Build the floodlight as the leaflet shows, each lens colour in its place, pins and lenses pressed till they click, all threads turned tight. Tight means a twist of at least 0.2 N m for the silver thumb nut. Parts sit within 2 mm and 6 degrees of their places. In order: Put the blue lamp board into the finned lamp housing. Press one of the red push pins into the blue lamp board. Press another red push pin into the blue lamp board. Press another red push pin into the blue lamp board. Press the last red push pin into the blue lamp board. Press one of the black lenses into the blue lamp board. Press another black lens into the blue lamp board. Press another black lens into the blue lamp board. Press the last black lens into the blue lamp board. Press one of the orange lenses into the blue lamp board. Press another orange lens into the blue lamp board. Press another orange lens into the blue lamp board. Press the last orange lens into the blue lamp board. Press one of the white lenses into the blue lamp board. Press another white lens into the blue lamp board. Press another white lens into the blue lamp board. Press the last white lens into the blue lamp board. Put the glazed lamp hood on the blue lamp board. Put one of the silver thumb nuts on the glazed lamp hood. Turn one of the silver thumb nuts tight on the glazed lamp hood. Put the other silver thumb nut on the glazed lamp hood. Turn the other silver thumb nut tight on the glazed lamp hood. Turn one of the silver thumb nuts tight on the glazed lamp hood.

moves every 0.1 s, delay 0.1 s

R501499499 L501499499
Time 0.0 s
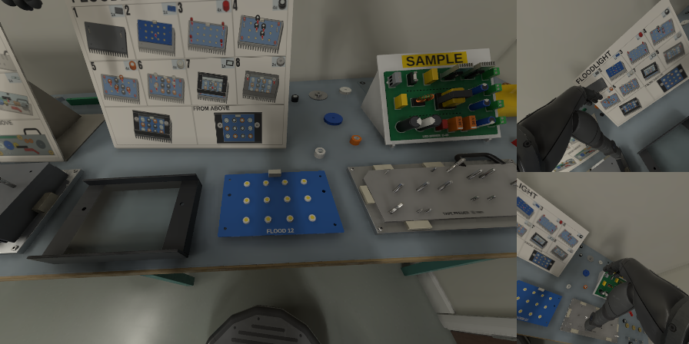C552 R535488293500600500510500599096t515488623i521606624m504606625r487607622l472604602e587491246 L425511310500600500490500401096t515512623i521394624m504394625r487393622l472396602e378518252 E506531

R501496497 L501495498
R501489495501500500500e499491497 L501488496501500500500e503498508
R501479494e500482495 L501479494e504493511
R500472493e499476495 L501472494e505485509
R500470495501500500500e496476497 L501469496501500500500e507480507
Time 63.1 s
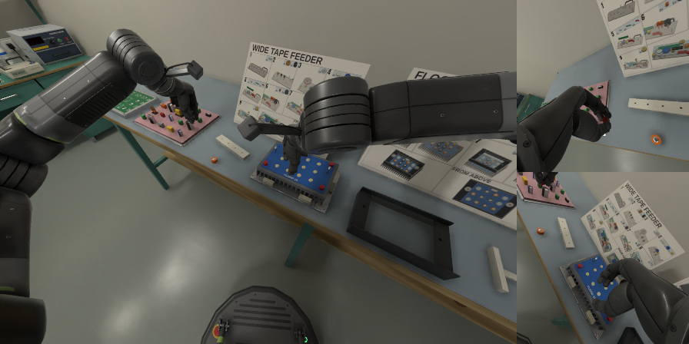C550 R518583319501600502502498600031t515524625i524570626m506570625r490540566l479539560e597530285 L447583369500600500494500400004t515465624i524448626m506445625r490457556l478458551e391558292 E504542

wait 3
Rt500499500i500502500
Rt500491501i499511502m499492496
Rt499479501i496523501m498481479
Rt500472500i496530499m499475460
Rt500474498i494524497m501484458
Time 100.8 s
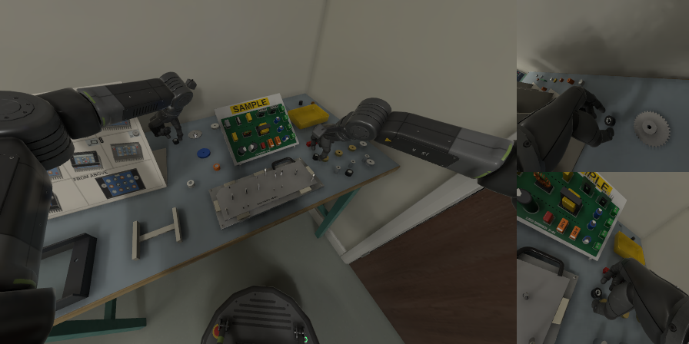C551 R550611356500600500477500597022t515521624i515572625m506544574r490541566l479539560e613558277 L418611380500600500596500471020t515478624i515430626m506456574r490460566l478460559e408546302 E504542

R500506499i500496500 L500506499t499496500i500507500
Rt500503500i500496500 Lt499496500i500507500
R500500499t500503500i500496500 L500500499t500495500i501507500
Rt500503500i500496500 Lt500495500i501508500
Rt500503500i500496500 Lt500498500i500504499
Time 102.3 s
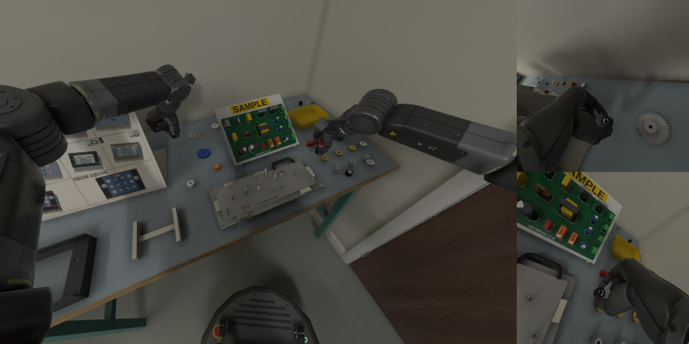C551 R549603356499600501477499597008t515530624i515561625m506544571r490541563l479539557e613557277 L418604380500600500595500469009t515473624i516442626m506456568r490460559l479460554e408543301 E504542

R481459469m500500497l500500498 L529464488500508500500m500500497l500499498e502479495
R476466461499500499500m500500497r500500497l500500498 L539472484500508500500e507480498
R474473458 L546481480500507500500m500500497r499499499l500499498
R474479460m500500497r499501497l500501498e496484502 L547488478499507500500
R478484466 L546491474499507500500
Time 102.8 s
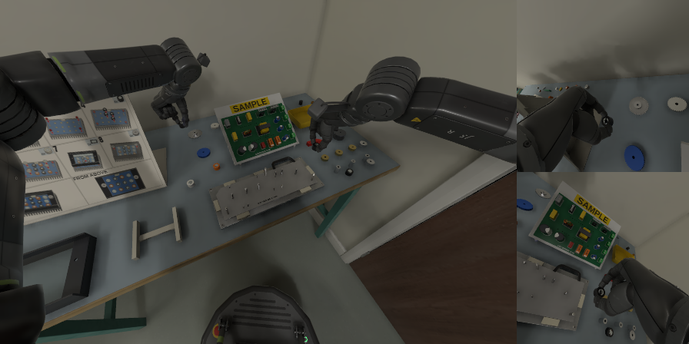C551 R538586339500600500477500597008t515530624i516561625m506544567r491541559l479540554e613548277 L436589372500600500590500456009t515473624i516442626m506456564r490459557l478459551e409533299 E504542

R483489474m500500497l500501498 L543491470500507500500m500499499r500498499
R491495485 L540491465500507500500
R497497494m500501498r500501499l500501499 L537491462500507500500e506488498
L534492459499507499500
L531492458499507499500
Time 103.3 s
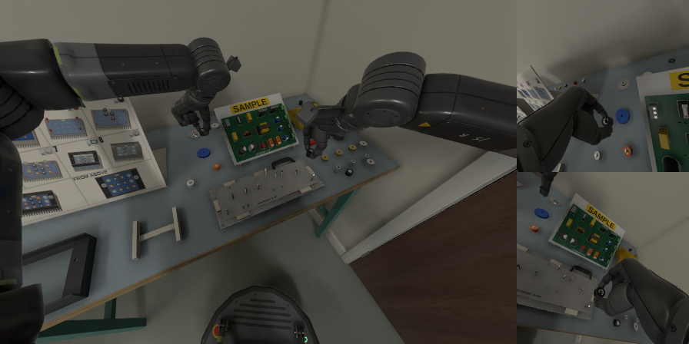C551 R532582330500600500477500597008t515530624i516561625m506545563r490542557l478541551e612543277 L457585356499600501584501445010t515473624i516442626m506455562r490457556l478458551e412528299 E504542

L527492458500506500500e507480494
L524492460500506500500e509477493
L519493466499505500500e509483495
L513496475e506488496
L507498487499501500500
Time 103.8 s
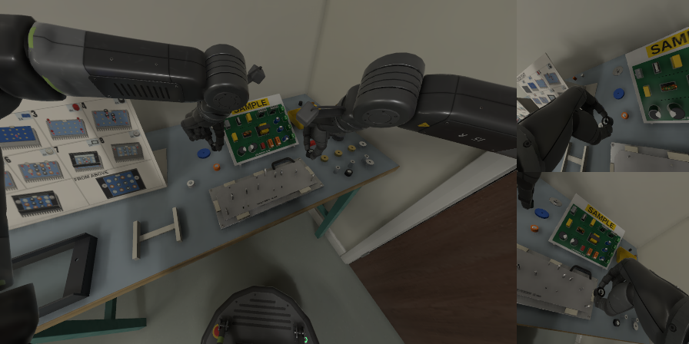C550 R532583330500600500477500597008t515530624i516561625m506545563r490542556l478542551e612543278 L469583337499600500578501437010t515473624i516442626m506455562r490457556l478458551e415520297 E504542

L502498495
hold
hold
hold
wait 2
B500504505
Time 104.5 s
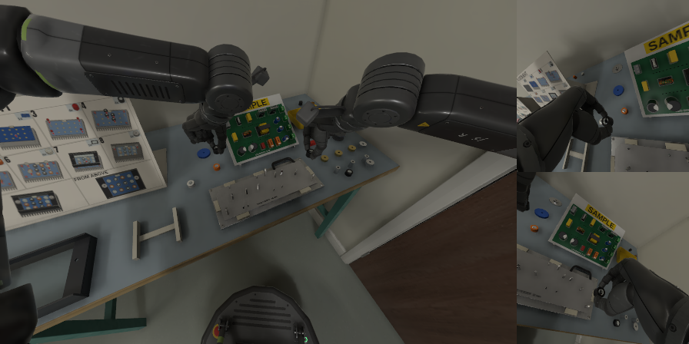C550 R532583330500600500477500597008t515530624i516561625m506545563r490542556l478542551e612544277 L470582335499600500577500437010t515473624i516442626m506455562r490457556l478458551e416518296 E504542

Lt503488497 B500510514
B500517525
B499524535
B498530544
B498536553
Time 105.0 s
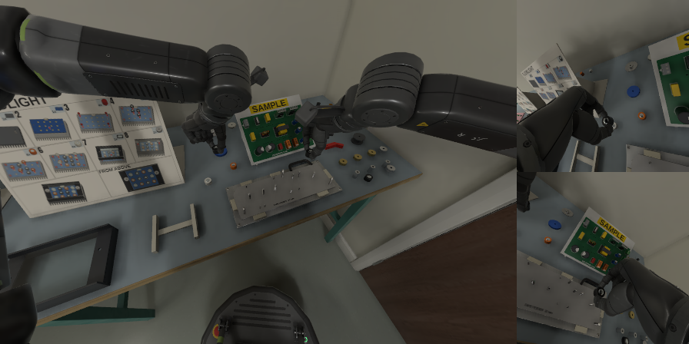C551 R532583330500600500477500597008t515530624i516561625m506545563r490542556l478542551e613543276 L469582335499600499578500437010t516473624i516442626m506455562r490457556l478458551e418518297 E504542

B498541561
L499499499 B497546567
B496550573
B496553578
B496555581
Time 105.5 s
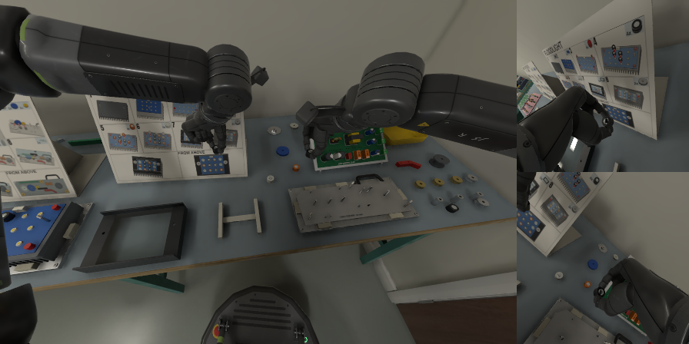C551 R532583330500600500477500597008t515530624i516561625m506545563r490542556l478542551e616543273 L470582335499600500578500437010t516473624i516442626m506455562r490457556l478458551e421518297 E504542

B496555582
B495556583
B495557584
B496554580
B496552578
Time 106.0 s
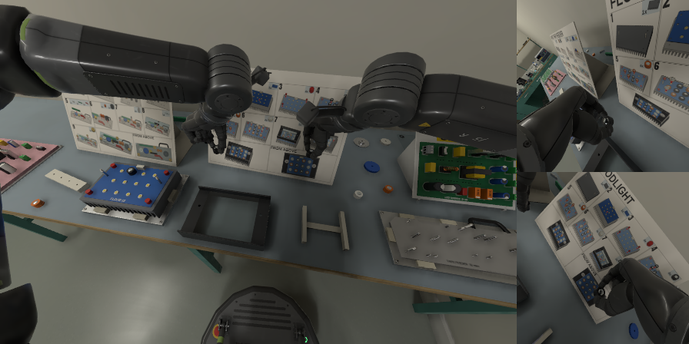C551 R532583330500600500477500597008t515530624i516561625m506545563r490542556l478542551e617543273 L470582335499600500578500437010t516473624i516442626m506455562r490457556l478458551e422518297 E504542

B496549572
B497545566
B498541560
Lt500488497 B498535553
B498529542
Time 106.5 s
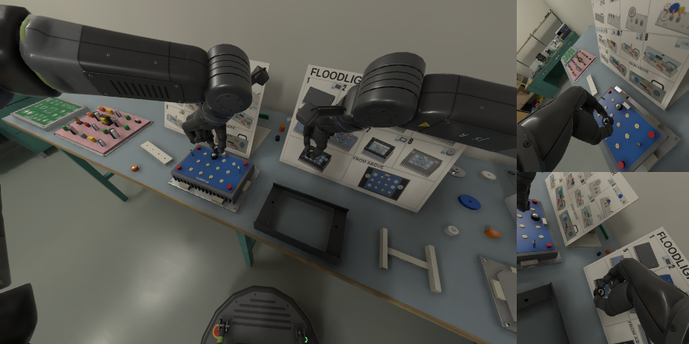C551 R533582330500600500477500597008t515530624i516561625m506545563r490542556l478542551e615543275 L470582335500600500577500437010t516473624i516442626m506455562r490457556l478458551e420518297 E504542

B499523534
B500516523
B500509513
hold
hold
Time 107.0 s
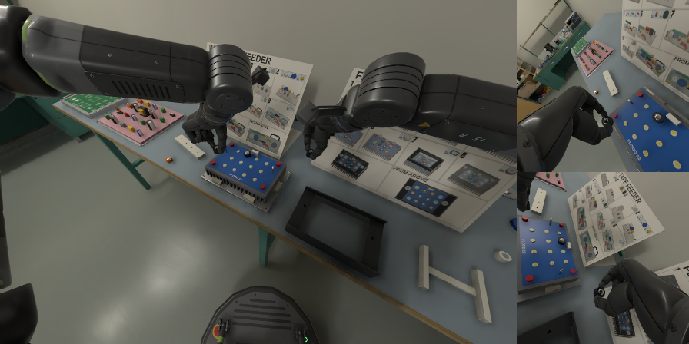C550 R533583330500600500477500597008t515530624i516561625m506545563r490542556l478542551e613544277 L470582335500600500577500437010t515473624i516441626m506455562r490457556l478458551e418518296 E504542

hold
Rt502510498r500501499
hold
hold
hold
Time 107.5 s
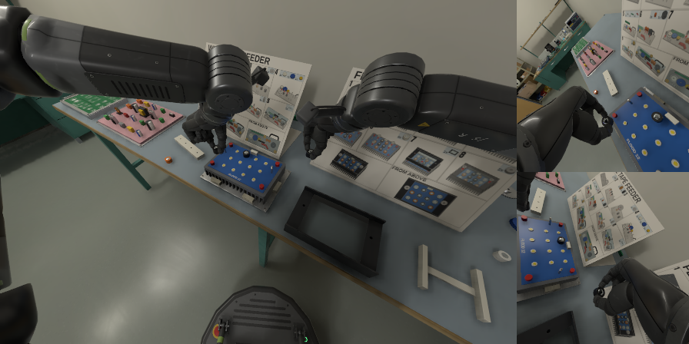C550 R532583330500600500477500597008t516530624i516561625m506545563r490543556l478542551e612544277 L470582335499600500577500437010t515473624i516441626m506455562r490457556l478458551e416518296 E504542

hold
R488502500 L493499507500501500500
R474505502 L485499515
R459509504 L477500523500502500500
R451511506 L474500526500503500500
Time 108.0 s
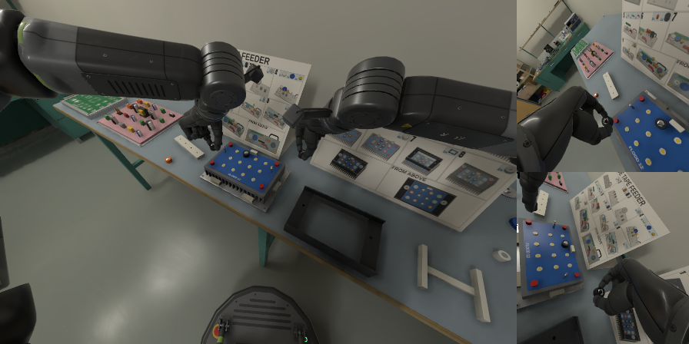C550 R526584331500600500477500597008t516530624i516561625m506545563r490543556l478542551e608544281 L466582339499600499577500436010t515473624i516441626m506455562r490457556l478458551e414519295 E504542

R447513505 L476500523
R447514505 L482499517501502500500
R450515505501500501500 L491498509
R455517504
R466518503
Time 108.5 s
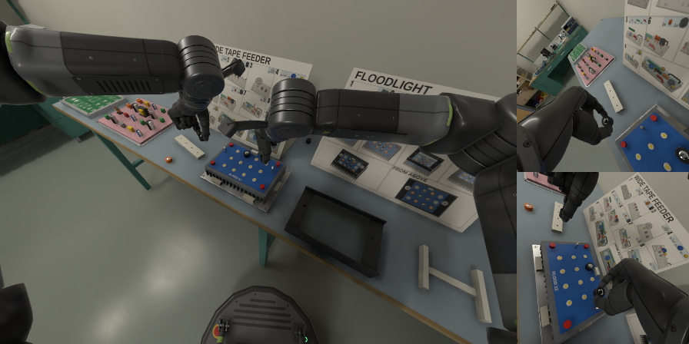C551 R500592334500600500477500597008t516530624i516561625m506545563r490543556l478542551e587545295 L458582348500600500574500433010t515473624i516441626m506455562r490457556l478458551e408522294 E504542

R480517501
R492510500
hold
R501499499 Lt502488497i501510497
R501499499
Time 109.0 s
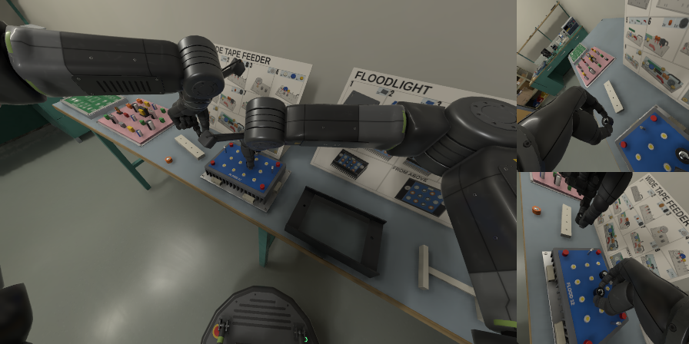C551 R492598335500600500477500597008t516530624i516561625m506545563r490543556l478542551e577548299 L458582348499600500574500433010t515473624i516441626m506455562r490457556l478458551e408522294 E504542

hold
hold
L501499499
R502498499 L502499499
hold
hold
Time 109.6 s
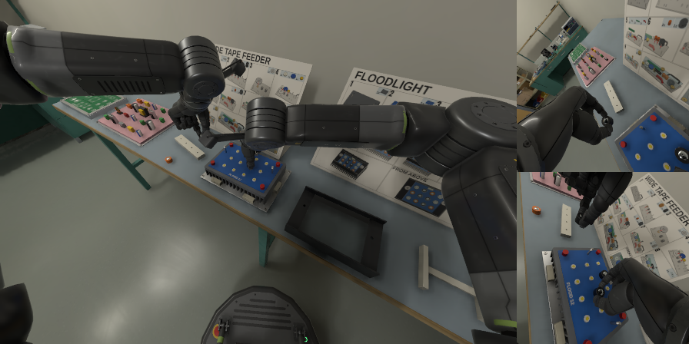C551 R492598335500600500477500597008t516530624i516561625m506545563r490543556l478542551e577548299 L458583348499600500574500433010t516472624i516441626m506455562r490457556l478458551e409522294 E504542

hold
R500502500t501514496i502486496m500500501
R500505501t502524491i504477490r500500501
R501505501t503532486i505470485
R501504500i502469484
R501504499t508527489i497472486m500500499r500500499
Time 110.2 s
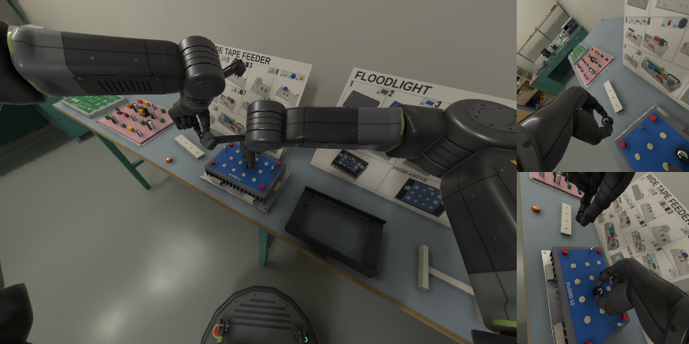C551 R492599336500600500477500597005t512532623i524559625m506545563r490543557l478542551e577549299 L458583348499600500574500433010t516472624i516441626m506455562r490457556l478458551e409522294 E504542

R501506498t513519494i500479492r500501499l500500499
R501509499t514521493i502480492
R501511499t513525491i503477491
R501511498t511528489i505475489
Rt506530487i503471485
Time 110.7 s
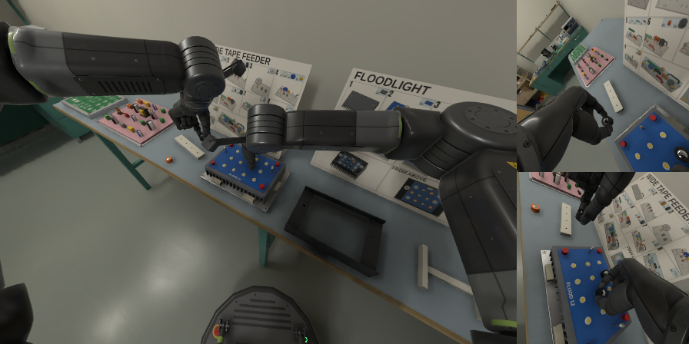C550 R492601337499600501477499597006t513531624i519559625m507545562r490544556l478542550e577550299 L458583349499600500575501433010t516472624i516441626m506455562r490457556l478458551e409522295 E504542

R501505499t505530487i499472485
R503501500
R503497500t506530487
R503494499
R502494499
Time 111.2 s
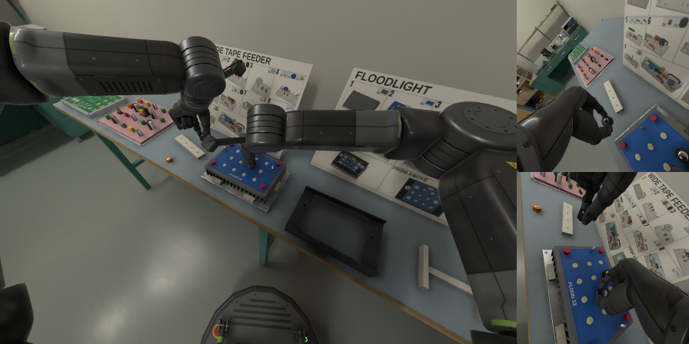C550 R492601336499600500477500597003t512533623i517557624m507545562r490544556l478542550e577550299 L458583349499600500574500433010t516472624i516441626m506455562r490457556l478458551e409522294 E504542

Rt506520491i503483491
Rt507523490i504481489
Rt503497504i498507505m500499512r500497510l501497509
Rt504499503i499506504
Rt503501503i499503503
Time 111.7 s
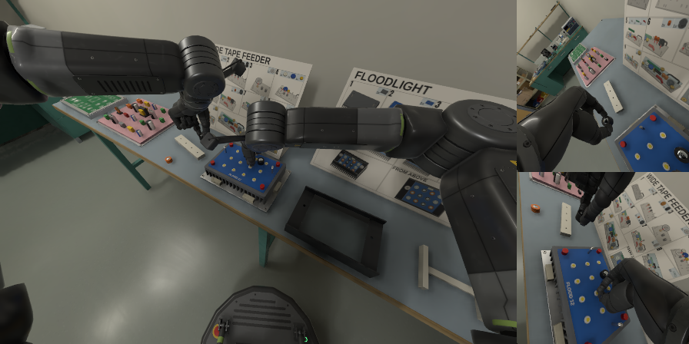C550 R492600336500600500477500597000t511541622i517549623m507544565r490543558l478541552e577549299 L458582348499600500574501433010t516472624i516441626m506455562r490457556l478458551e409522294 E504542

Rt502492500i499510500
R501500499t501486500i499514500
Rt501485499i499515499
R501499499t500490500i499510500
R501495499
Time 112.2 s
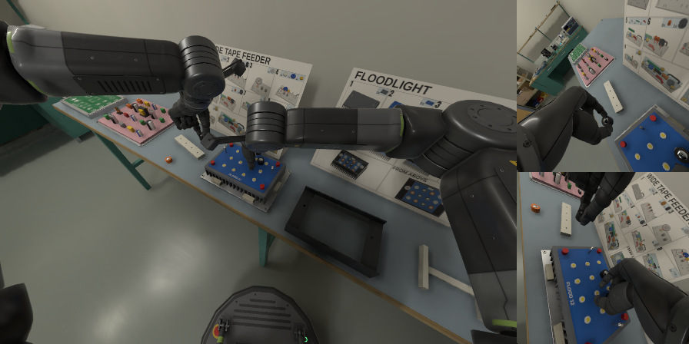C550 R492600336500600500477500597011t515528624i516565626m507544574r490541566l479539559e577550299 L458582348499600500575500433010t516472624i516441626m506455562r490457556l478458551e409522294 E504542

R501491499
R500490498 Lt500488497i502512496
R500493498
R500496499
hold
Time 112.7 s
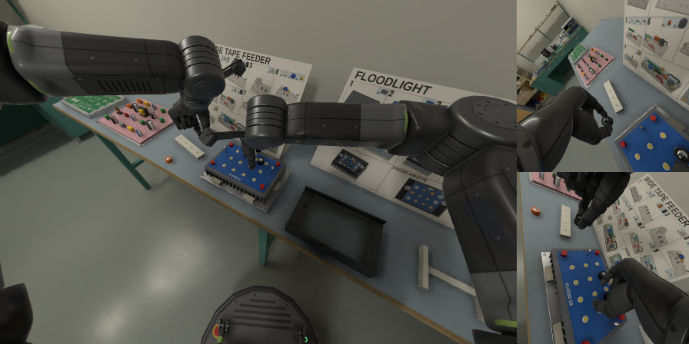C550 R492597336500600500477500597018t515524624i515569626m507544574r490541566l479539559e577548299 L458582348499600500574500433010t515472624i516441626m506455562r490457556l478458551e409522294 E504542

hold
R501499499
hold
Rt500503500i500497500 L501499501
Rt500506500i500494500 L502499510
L502499521500501500500e511501506
R501501499t500505500i500494500 L502499526
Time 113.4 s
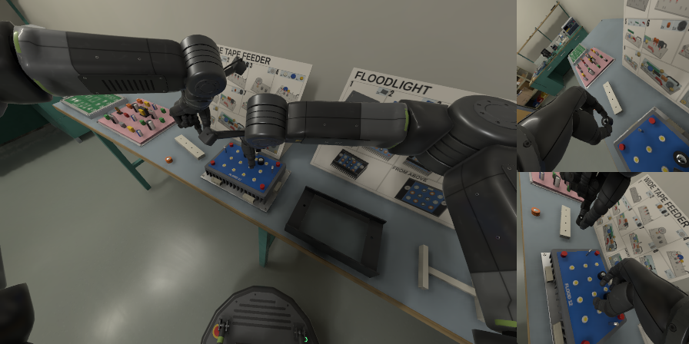C550 R492597336500600500477500597012t515527624i515566626m507544574r490541566l479539559e577548299 L459582351499600500574500433009t514472624i516441626m506455562r490457556l478458551e409522295 E504542

R501504499t500504500i500494500 L502498524500501500500
R501506499t500504500i501494500 L502498514
R500507499t500504500i501494500
R500506498t500504500
R500505498t500504500i500498500
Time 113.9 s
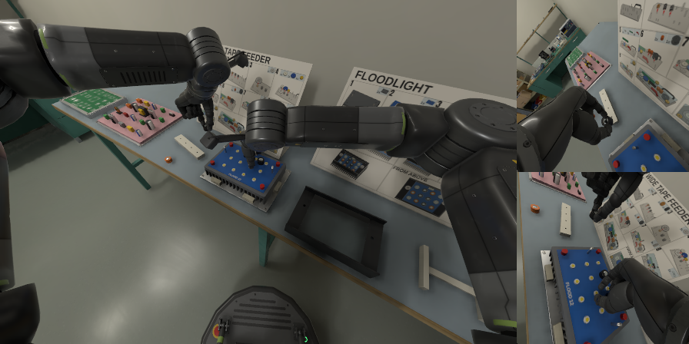C551 R492599336500600500477500597002t515534624i516557626m507544574r490541566l479539559e577549298 L459582359499600499574500432009t514472624i516441626m506455562r490457556l478458551e414523297 E504542

R501503499t501506499i501494498m500499499
Rt500502500i500500499m500499500
R501496499i500501500 Lt503488497
R501490499i499503501
R500484499
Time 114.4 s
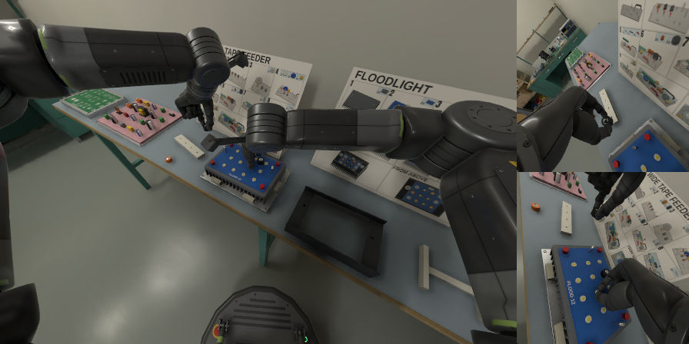C551 R492600336500600500477500597000t515538624i516555625m507543574r490541566l479539559e577550299 L459582359499600500574500432010t515472624i516441626m506455562r490457556l478458551e413523297 E504542

R500482499
R500487499
hold
hold
hold
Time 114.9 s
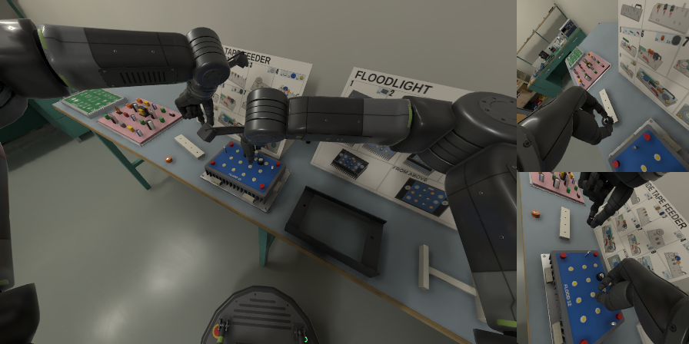C551 R492594336500600500477500597000t515537624i516556626m507543574r490541566l479539559e577547298 L459582359499600500574500432010t516472624i516441626m506455562r490457556l478458551e414523297 E504542

R501497499500503500500t500495500i500505500 L494499506500501500500
R502495499500508500500t500489500i499510500 L486499514
R503494501500512500500t500484500i499515500 L479499520
R505495502500515500500t500484500i499516500 L478499522501501500500
R507497503500517500500 L480499521t500488497
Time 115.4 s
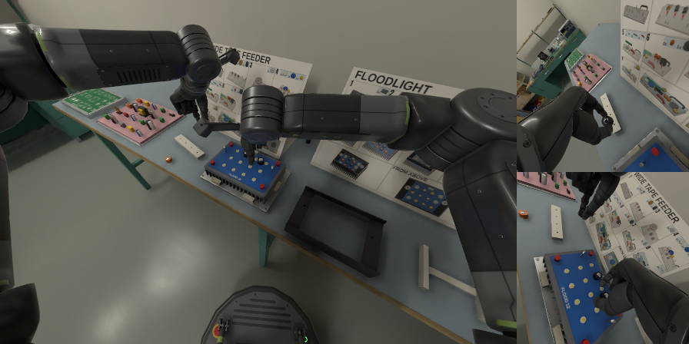C551 R493593336499600500489500599016t515525625i515568626m507543574r490541566l479539559e576545299 L453582366500600499573500432010t516472624i516441626m506455562r490457556l478458551e412525297 E504542

R509498504500518500500t500495500 L484498516
R509498505500518499500 L492498508
R510498505500518499500 L498498502
R510499504500518500500
R510499504500516500500
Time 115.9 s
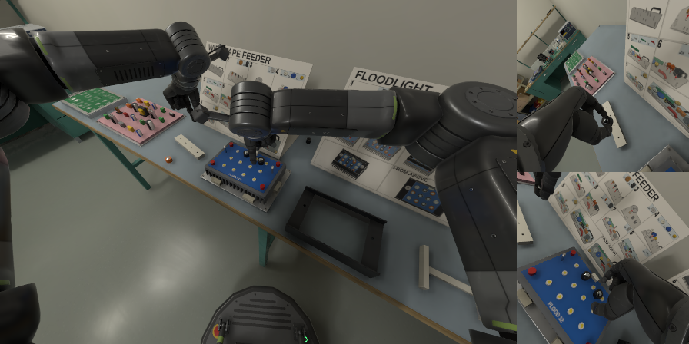C551 R498593339500600500520500598027t515517625i515576626m507543574r490541566l479539559e571544299 L447582371500600500573500431009t515472624i516441626m506455562r490457556l478458551e410527297 E504542

R508500503500513500500
R506499502500510500500
hold
hold
R501499499
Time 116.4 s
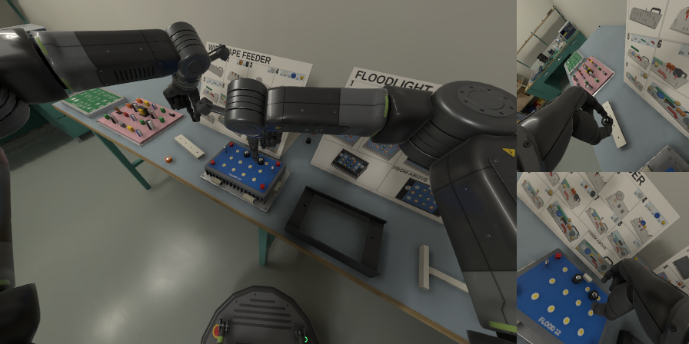C551 R500593340500600500537500593027t515517625i515576626m507543574r490541566l479539559e569544300 L447582371500600500573501431009t515472624i516441626m506455562r490457556l478458551e410527297 E504542

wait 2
R501505498t500507500i500494500
R501511497
R501514497t500507500i500494500
R501512498t500505500i500493500
R501509499t500505500i500493500
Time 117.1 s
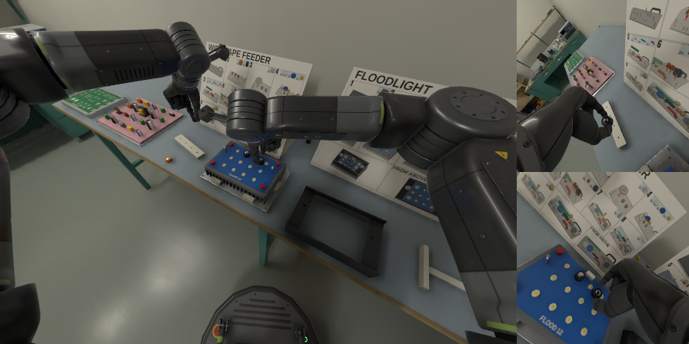C551 R500597340500600500537500593017t515525625i515570626m507543574r490541566l479539559e569546300 L447582371500600500573501431009t515472624i516441626m506455562r490457556l478458551e410527297 E504542

R501506499t500504500i500493500
R501503499t500505500i501493500
Rt500505500i501493500
Rt500501499i501497499
Rt500505498i501493497m500500499
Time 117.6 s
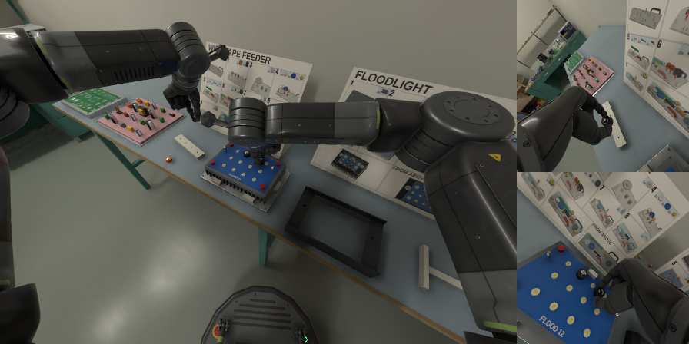C551 R500600340500600500537500593008t515529625i515562627m507543574r490541566l479539559e569547300 L447582371500600500573501431009t515472624i516441626m506455562r490457556l478458551e410527297 E504542

Rt501510497i502489496m500500497r500500497l501501498
Rt501513496i501489496
R501496499m500500497r500500497l501500497 Lt503488497i502511496
R501494499t501512497m500500497r500500497l500500498
R501490499i502489497m500500497l500500498
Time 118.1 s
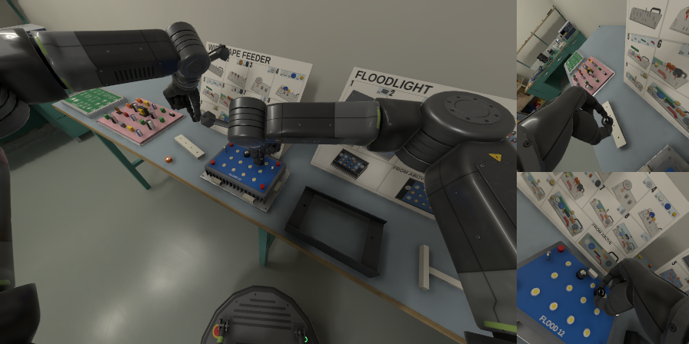C551 R500599340500600500537500593007t515530624i515561625m507543571r490541563l479539557e569547300 L447582371500600500573501431010t515472624i516441626m506455562r490457556l478458551e410527297 E504542

R501488499m500500497r500500497l500500498
R500486498501497500500
R497486497501492500500m500500497r500501497l500501498
R491488494500487500500
R485492491500485500500m500500497r500501498l500501498
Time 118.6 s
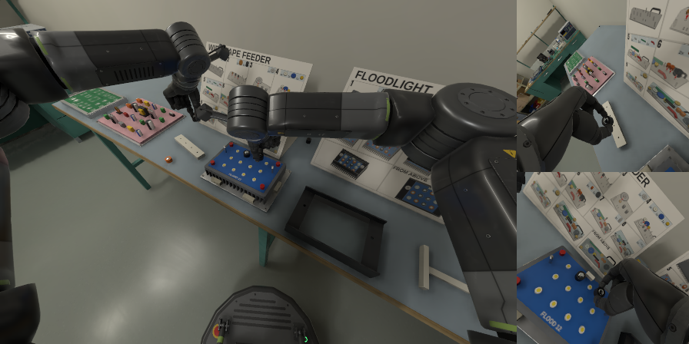C551 R499594339500600500530500595007t515530624i516561626m507543567r490541559l479540553e570544300 L447582371500600500573501431010t516472624i516441626m506455562r490457556l478458551e410527297 E504542

R484500489500484500500
R486507490500484500500m500501498r499501498l500501498
R492512494500487500500
R497512497500491501500 L501499499
R501507498500495501500 Lt500488497
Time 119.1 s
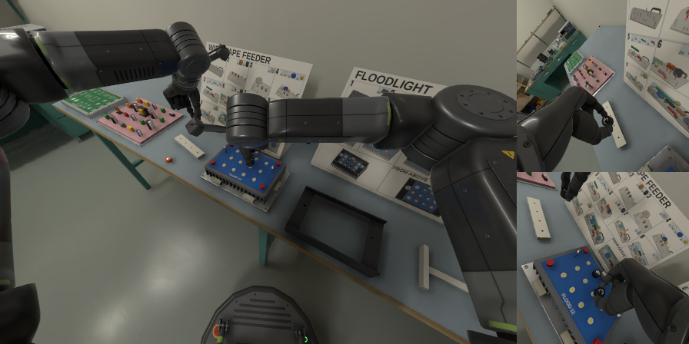C551 R493596336500600500505500600008t515530624i516561626m507544564r490542556l478541551e570545300 L447582372500600500573501431010t516472624i516441626m506455562r490457556l478458551e410527297 E504542

hold
hold
R500499499
hold
R500500499t503519494i503481493r500500501l500500501
R500503500t504530488i505471486
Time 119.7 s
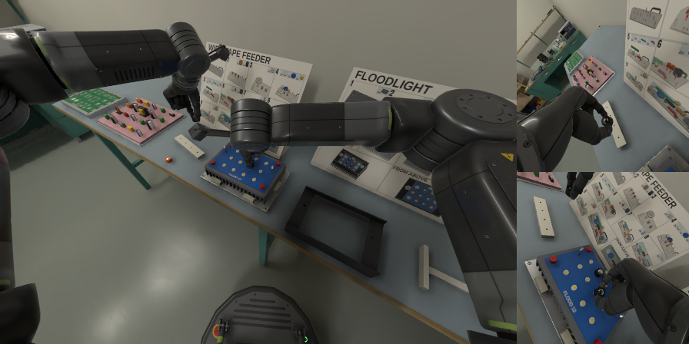C551 R492598335500600500502500600008t515530624i516561626m507544564r490542556l478541551e571546300 L447582371500600500573501431010t515472624i516441626m506455562r490457556l478458551e410527297 E504542

R499505500t505532486i506468484r500501500
R500504500t504532486l501500500
R501504499t503525490i504475489m500501499r500501499l501500499
R501505499t502517495i503483494m500501498r500501499
R501507499t502514496i502485495m500501499
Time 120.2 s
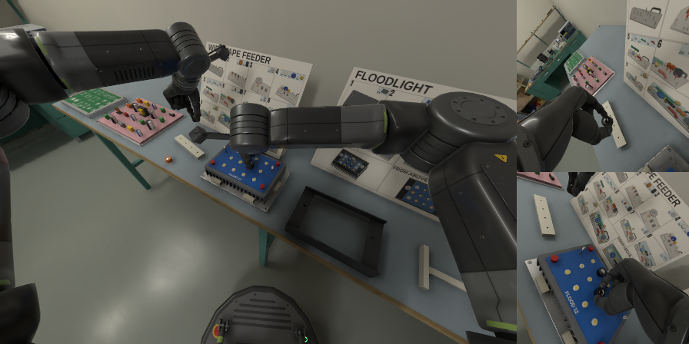C551 R492600336499600500502500600006t516531624i516561625m507545563r490543556l478542551e571547300 L447582371500600500573501431010t515472624i516441626m506455562r490457556l478458551e410527297 E504542

R501509499t502518494i502482493
R501511499t503522493i503479492
Rt503525491i504476490
R502507499t502528489i505473488
R501504499t503531487i505470485
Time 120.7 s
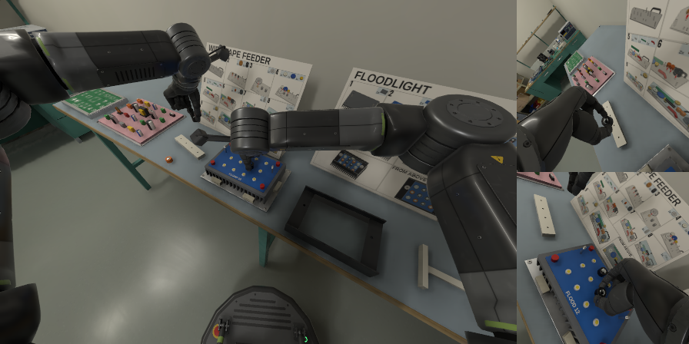C550 R492601337499600501502499600007t516531624i517560625m507546562r490544556l478542551e571548301 L447582372500600500573501431010t515472624i516441626m506455562r490457556l478458551e410527298 E504542

R501500500499500499500t503532486i501470484
R503496500t505531486 Lt502488497
R504494499
R504494499
hold
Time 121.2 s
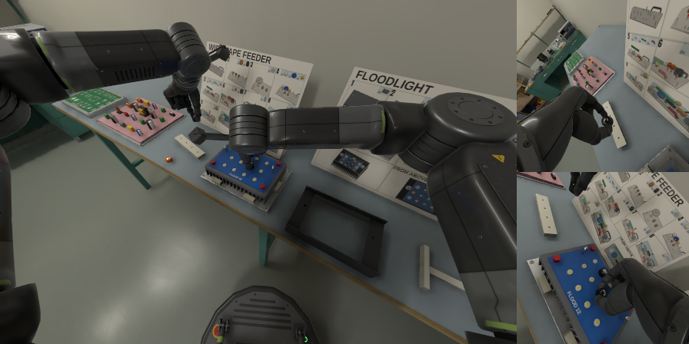C551 R492600335500600499502501600005t513532624i517559625m507546562r490544556l478542551e571548300 L448582372500600500573500431010t515472624i516441626m506455562r490457556l478458551e411527297 E504542

hold
hold
R503496500t504524491i503476489
Rt502508498i501492497
R503495500t500499500i500501500
R502493500t499499500i499501500
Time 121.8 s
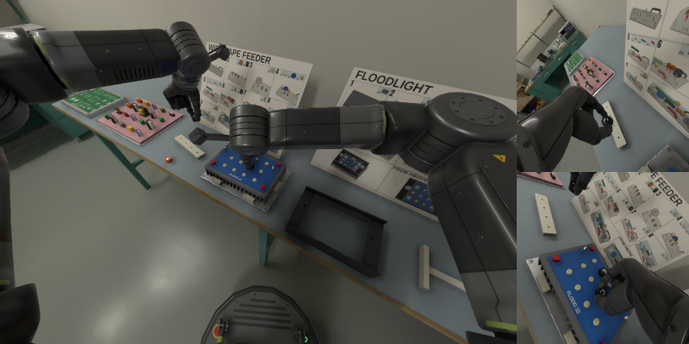C551 R492600335500600500502500600007t515531624i518560625m507546562r490544556l478542551e571547300 L448582371500600500573501431010t515472624i516441626m506455562r490457556l478458551e410526297 E504542

R502489500t499499500i499501500
R504486499t499499499i499501499
R511485496500503500500t500496499i499505499m500499502r500499501l500499501
R520487493500506500500t501490500i499511500m500498506r500500503l501497503 L502499498500501500500
R534489488500509500500t501489501i499513501m500498507r500499505l500498505 L510500491500504500500e501496499
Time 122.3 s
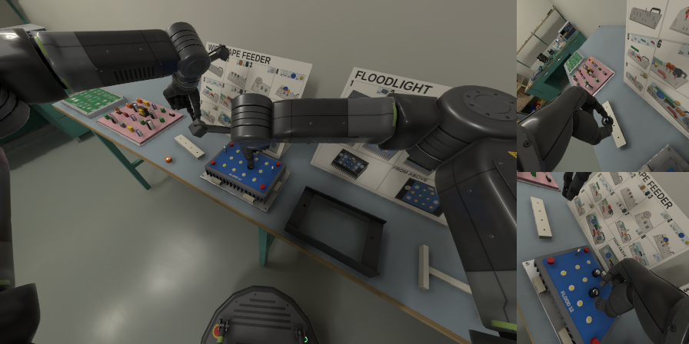C551 R495595335500600500505500600013t514527623i516564625m507545563r490543556l478541551e572545299 L447582371500600500573501431010t515472624i516441626m506455562r490457556l478458551e410527297 E504542

R545492485500511500500m499499507r500496505 L521500483500507500500e502493498
R553495482500511500500m499500506r500498505l500500502 L531501473500510500500
R554498482500511500500r500500503l501500502 L538502468500513500500
R554498482500511500500m500500503r500501503 L541504465500515500500
R553498482499511500500r500500502 L542506464500516500500
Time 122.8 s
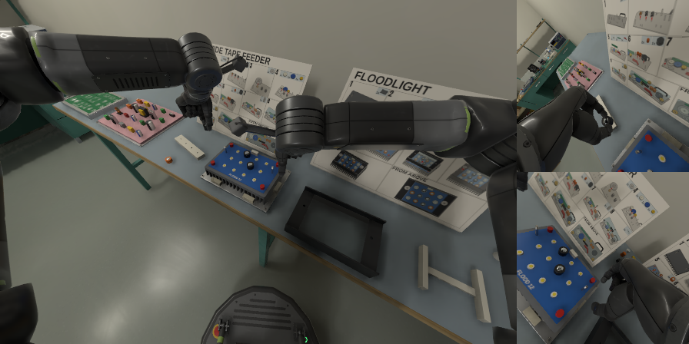C550 R518593327499600501523500597027t514517624i516576626m506543573r490541563l479539557e589543293 L460584361500600501560501420010t515472624i516441626m506455562r490457556l478458551e410524296 E504542

R553499482499511499500l500500502 L541509464499516500500e508496502
R554499482500511499500r500499501 L541511465499516499500e512497504
R555499482500511499500l500500502 L538516467499517499500e512502506
R554499482500511500500i499500500r500500501 L532520472500516500500e509506507
R553500482499511500500 L520524482500513500500e506510507
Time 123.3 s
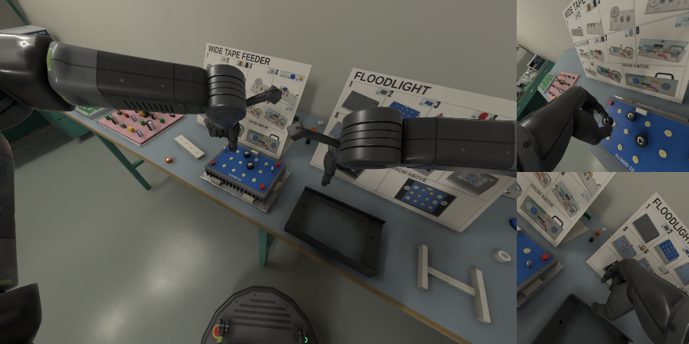C550 R546592319500600501542500591028t515517624i516576626m506543574r490540566l478539559e610544279 L481590343500600500535500406010t515472624i516441626m506455562r490457556l478458551e414523298 E504542

R552499482499511500500 L509522491500510500500e501510505
R552499482500511499500 L501514497
R552498482500511499500 L499504499
R553499482500511499500 L499499499500500499500
R553499482500511500500
